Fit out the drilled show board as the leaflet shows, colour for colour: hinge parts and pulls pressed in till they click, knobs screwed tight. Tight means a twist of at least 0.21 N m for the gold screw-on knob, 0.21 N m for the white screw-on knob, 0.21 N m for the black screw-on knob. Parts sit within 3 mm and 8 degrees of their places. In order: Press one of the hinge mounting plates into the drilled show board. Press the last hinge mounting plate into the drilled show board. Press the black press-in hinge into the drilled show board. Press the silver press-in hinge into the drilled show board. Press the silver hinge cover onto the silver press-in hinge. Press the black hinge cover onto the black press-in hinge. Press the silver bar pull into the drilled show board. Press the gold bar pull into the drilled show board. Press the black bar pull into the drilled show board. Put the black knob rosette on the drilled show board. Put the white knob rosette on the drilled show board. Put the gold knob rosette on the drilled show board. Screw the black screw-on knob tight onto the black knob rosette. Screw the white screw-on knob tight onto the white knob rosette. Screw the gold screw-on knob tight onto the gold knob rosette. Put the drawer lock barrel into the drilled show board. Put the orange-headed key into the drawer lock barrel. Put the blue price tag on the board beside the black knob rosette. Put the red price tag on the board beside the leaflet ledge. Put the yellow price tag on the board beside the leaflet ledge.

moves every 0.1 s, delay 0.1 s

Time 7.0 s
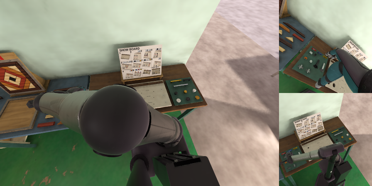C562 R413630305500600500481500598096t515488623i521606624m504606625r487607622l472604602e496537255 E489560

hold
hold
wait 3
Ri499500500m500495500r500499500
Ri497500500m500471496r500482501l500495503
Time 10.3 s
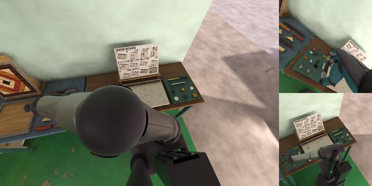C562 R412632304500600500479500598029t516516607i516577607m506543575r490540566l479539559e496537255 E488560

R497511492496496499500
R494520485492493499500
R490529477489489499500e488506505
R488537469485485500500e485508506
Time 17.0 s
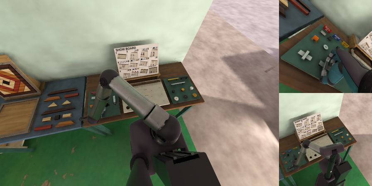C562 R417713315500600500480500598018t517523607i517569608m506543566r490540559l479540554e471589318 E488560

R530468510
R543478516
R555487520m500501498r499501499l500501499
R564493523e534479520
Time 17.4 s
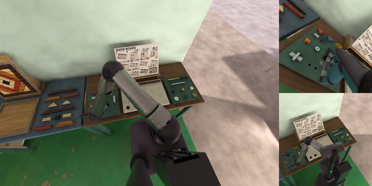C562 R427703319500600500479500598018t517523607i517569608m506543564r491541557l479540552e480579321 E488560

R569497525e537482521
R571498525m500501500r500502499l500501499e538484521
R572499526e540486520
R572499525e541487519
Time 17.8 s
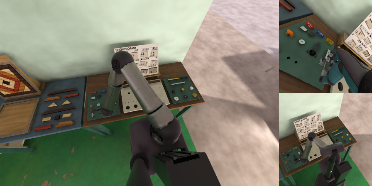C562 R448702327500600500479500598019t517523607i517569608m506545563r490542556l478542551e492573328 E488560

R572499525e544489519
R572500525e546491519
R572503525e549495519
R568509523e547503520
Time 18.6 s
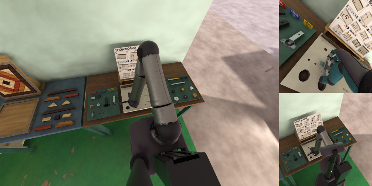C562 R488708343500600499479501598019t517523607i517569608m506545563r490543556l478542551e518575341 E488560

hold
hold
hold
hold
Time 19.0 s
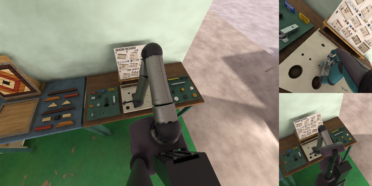C562 R492711344500600500479500598019t517523607i517569608m506545563r490543556l478542551e520577342 E488560

hold
R502502500501500499500
R502504500
R502505500
hold
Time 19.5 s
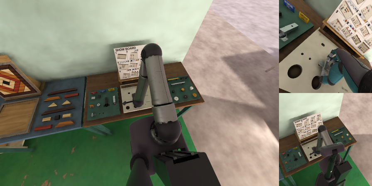C562 R493712344501600500479500598019t517523607i517569608m506545563r490543556l478542551e519578343 E488560

R501503500
R501503499
R501504499
R501504499
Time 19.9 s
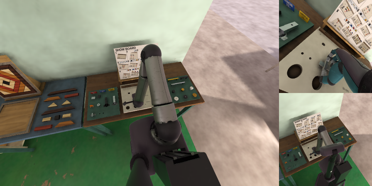C562 R493713344501600500479500598019t517523607i517569608m506545563r490543556l478542551e519580343 E488560

R501505499
R501505499
R501507499
R501506499
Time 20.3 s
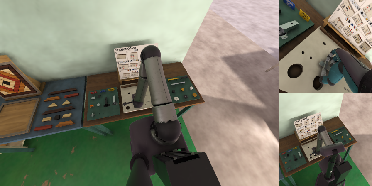C562 R493715344501600500480500598019t517523607i517569608m506545563r490543556l478542551e518582344 E488560

R501505499
R501505500
hold
hold
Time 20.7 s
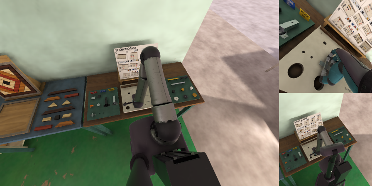C562 R493716344501600501479500598019t517523606i517569608m506545563r490543556l478542551e518583345 E488560

hold
R501501500
R501499500
R501498500
R501497500
hold
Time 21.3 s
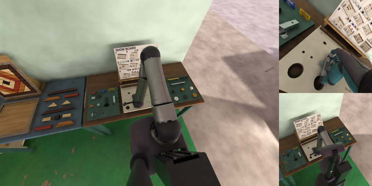C562 R493715344501600500479500598019t517523607i517569608m506545563r490543556l478542551e518582344 E488560

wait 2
R501499499t501506498i501494497
Rt500500499i500499500
R501498499t500498500i500502500
R501495499t499495500i499504500
R501485499t498493501i499509499m500499503r500499502l500499501
R500475499t498494500m500499507r500497503l501497503
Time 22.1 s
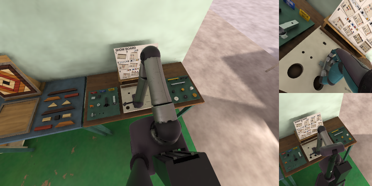C562 R493714344501600501479500598024t517519607i517572608m506545563r490543556l478542551e518580344 E488560

R494468497t499498499i499504499m500498508r500499505l500499504
R485468493t500501499m500499507r500499503l500499503
R470475488i500499500m500500505r500501505l500500506e482477482
R457485484r500499505e471488484
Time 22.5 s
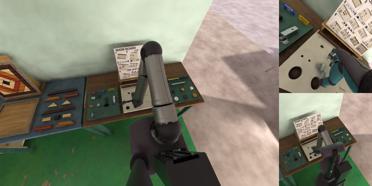C562 R490705343501600501480500598029t516516607i516577607m506543572r490541560l478540555e516570338 E488560

R446493480r500499505l501499504
R439497478l501500501
R435498475
R434499475
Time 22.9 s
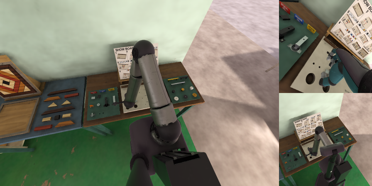C562 R473702338501600501480500598029t516517607i516577608m506544574r490540566l479539559e503570333 E488560

R433499474500500501500
R433499475e461512483
R433499475
R433499475
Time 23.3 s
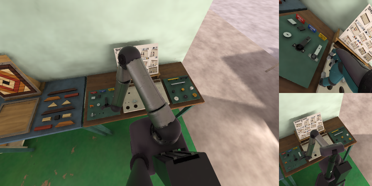C562 R451702330501600501480499598029t516517607i516577608m506544574r490540566l479539559e490573327 E488560

R434499475
R433499474
R434499474
R434500475499499501500
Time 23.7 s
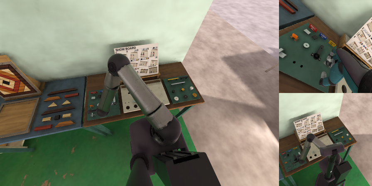C562 R430702322501600501480500598029t516517607i516577608m506544574r490540566l479539559e479579320 E488560

R434503475
R436508476
R445517479
R456525483
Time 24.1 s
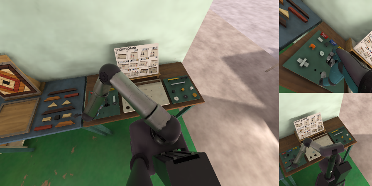C562 R408704315500600500479500598029t516517607i516577608m506544574r490540566l479539559e469588314 E488560

R469526488
R479522492
R489514495
R495507497
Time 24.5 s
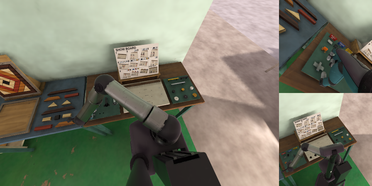C562 R398712311501600500479501598029t516517607i516577608m506544574r490540566l479539559e463597309 E488560

hold
hold
hold
hold
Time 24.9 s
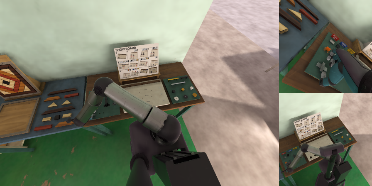C562 R397713310500600500479500598029t516517607i516577608m506544574r490540566l479539559e463598309 E488560

R501506500
R501512500
R501516500501500500500
R501514500
R501510499
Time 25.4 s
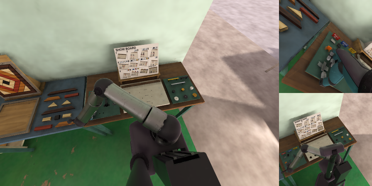C562 R397717311500600500479500598029t516517607i516577608m506544574r490540566l479539559e462602308 E488560

R502506499
hold
hold
R501500499
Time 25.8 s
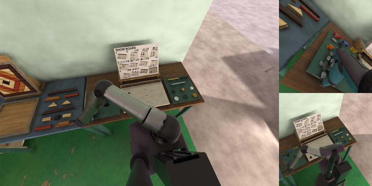C562 R397719311500600500479500598029t516517607i516577608m506544574r490540566l479539559e461603308 E488560

hold
hold
Rt501505500i501495500
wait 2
Rt500503500i500495500
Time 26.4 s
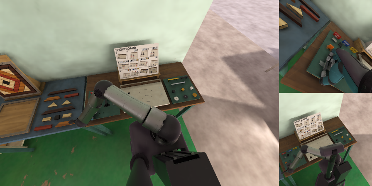C562 R397719311500600500479500598022t517521607i517572607m506544574r490540566l479539559e461603308 E488560

Ri500495500
hold
Rt500499499i500499499
Rt500504498i501495498m500500498r500500498l500500498
Rt501509497i502491496m500500497r500500497
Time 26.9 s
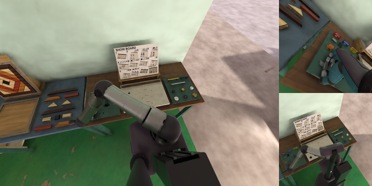C562 R397719311500600500479500598020t516521606i517569607m506544574r490540565l479539559e461603308 E488560

Rt501510498m500500497l501500497
Rt501511497i502489496m500500497r500500497
R501498500m500500497r500500497l501501498
R501495500m500500497l500500498
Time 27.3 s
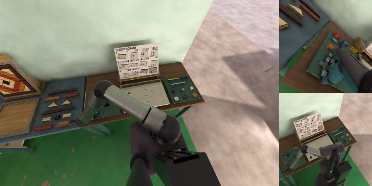C562 R397719311500600500479500598019t517523606i518569607m506544569r490540562l479540556e461603308 E488560

R501485500m500500497r500500497l500500498
R502474500
R506465501m500500497r500501497l500501498
R511462503
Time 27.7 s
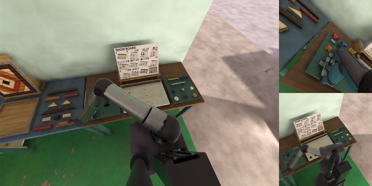C562 R398713311500600500479500598019t517523607i518569607m506544566r490540559l479540554e463598309 E488560

R520465506m500500497l500501498
R529471509
R541480514m500501498r499501499l500501499
R551488518e527474522
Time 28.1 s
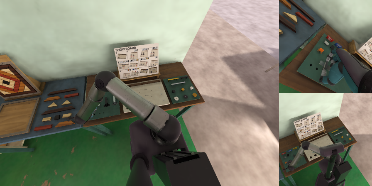C562 R405704314500600500479500598019t517523607i518569607m506544563r490541557l479541552e469587313 E488560

R559494522
R563497523r500501499l500500499
R565499523
R567499523
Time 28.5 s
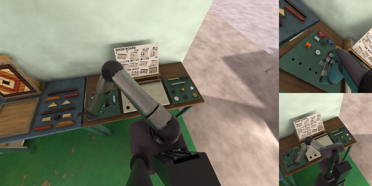C562 R424702321500600501479499598019t517523607i518569607m506545563r490542556l478542551e478579320 E488560

R567499523
R567499524
R566500523
R566500523e537488520
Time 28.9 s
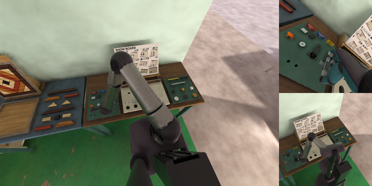C562 R445702329500600501479499598019t517523607i518569607m506545563r490542556l478541551e488573326 E488560

R566503523
R564507522
R557514519
R548519516
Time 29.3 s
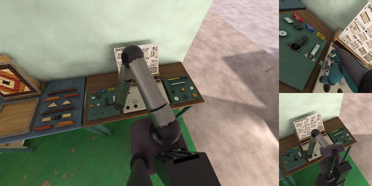C562 R464704337500600501479499598019t517523607i518569607m506545563r490542556l478541551e500572333 E488560

R537520512
R526517508
R516511504
hold
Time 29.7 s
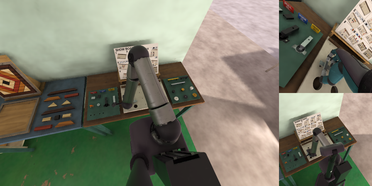C562 R474710340500600500479500598019t517523607i518569607m506545563r490542556l478541551e504577337 E488560

hold
hold
hold
R502501499499501501500
R502502499
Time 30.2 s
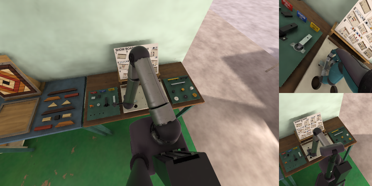C562 R475711340500600500479500598019t517523607i518569607m506545563r490542556l478541551e505578338 E488560

R502503499499501501500
R501503499
R501503499
R501503499
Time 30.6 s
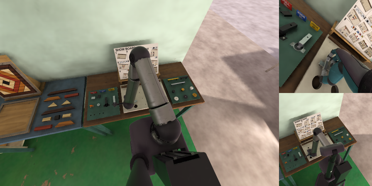C562 R475712340499600499480501598019t517523607i518569607m506545563r490542556l478541551e505579339 E488560

R501503500
R501504500
R501505499
R501505499
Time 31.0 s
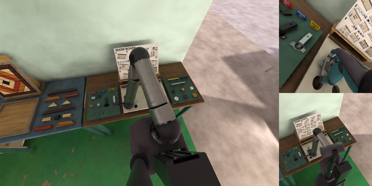C562 R475714340499600499480501598019t517523607i518569607m506545563r490542556l478541551e505580339 E488560

R501505499
R501505499
R501505499
R501505499
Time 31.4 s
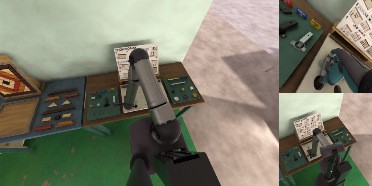C562 R475715340499600499480500598019t517523607i518569607m506545563r490542556l478541551e504582340 E488560

hold
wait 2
R501501499
R501499499e504500502
R501498499
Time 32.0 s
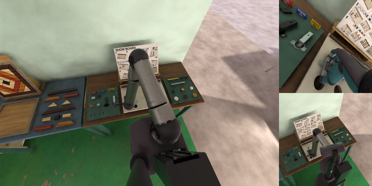C562 R475715340499600499480500598019t517523606i518569607m506545563r490542556l478541551e504582340 E488560

R501497499
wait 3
R501498499t501505498i501494498
R501499499t500500499i500499500
R501498499t500498500i500502500
R501495499t499495501i499504500
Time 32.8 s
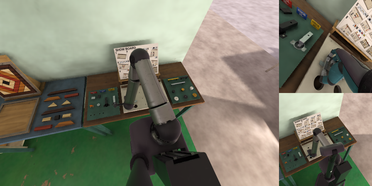C562 R475715340499600499480501598020t517523607i518570608m506545563r490542556l478541551e505582340 E488560

R502486499t498493501i499507500m500499503r500499502l500499501
R501476499t499495500m500499507r500497503l501498505
R499467500t499498499m500499509r500499506l500499504
R495464500t500500499r500499504l501498504
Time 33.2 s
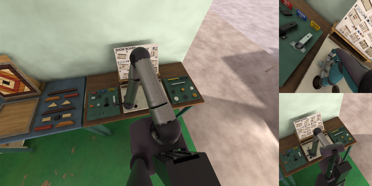C562 R475710340499600499480501598029t516516607i517577608m506544567r490540558l478540553e506576338 E488560

R489466499500495500500m500500505r500500503l501499505
R482470499500488500500r500500502
R475478499500477500500r500500502
R469484500500467500500m500500501r500500502
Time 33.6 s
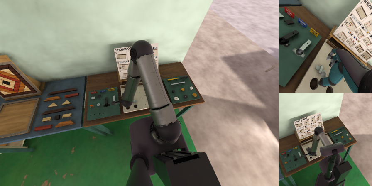C562 R470700340499600499473501596029t516516607i517577608m506543574r490540563l479539559e508565332 E488560

R462490501500459500500r500500502
R458495501500456500500r500500502
R462497500501458501500r500500502
R470499500501463501500
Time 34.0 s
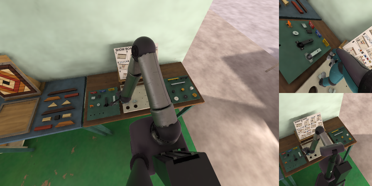C562 R458697340500600499435501576029t516516607i517577608m506543574r490540565l479539559e510564332 E488560

R477501500500474501500
R482502500
R487502499
hold
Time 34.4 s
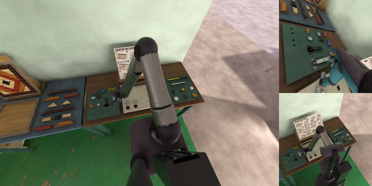C562 R450698340500600499417500555029t516516607i517577608m506543574r490540566l479539559e511566333 E488560

hold
hold
hold
hold
R501499499t501499503i499503505m500500504
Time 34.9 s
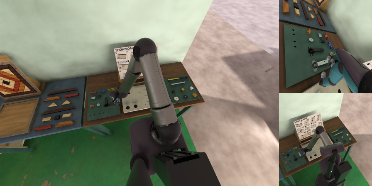C562 R449698340500600499416500555029t516516607i517577608m506543574r490540566l479539559e511566334 E488560

Rt504492512i501512514m499502521
Rt499482517i504522516m499523542
Rt498476513i506522510m500555545
Rt499480505i506515503m501554530
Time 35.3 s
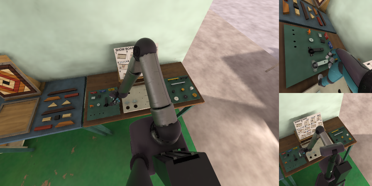C562 R449698340500600499416500555066t516500623i519599624m505563616r490540566l479539559e511566334 E488560

Rt500488500i504506500m501537511
Rt499495499i502502500m501519500
hold
hold
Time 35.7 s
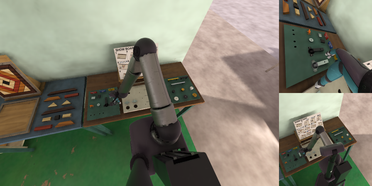C562 R449698340500600499416500555096t515488623i523606624m506605626r490540566l479539559e511566334 E488560

R496498500501495500500t500506501i500493501m500494499
R490497500501488500500t500511501i500486501m500488500
R482497500500477500500t500514501i500486501m500488500
R476497499500467500500t500513500i500489500m500487500
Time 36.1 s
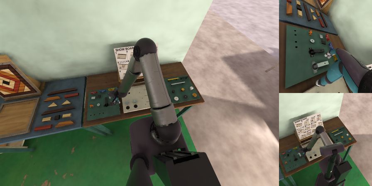C562 R446697340500600499411500545081t515498624i523593626m506596625r490540566l479539559e511567335 E488560

R472499500500460500500t500512500i500489500m500488500
R469500500501457500500t500513500i500489500m500488500
R468504501501458500500t500513500i500489500m500488500
R467509501501463501500t500503500i501500500m500499500
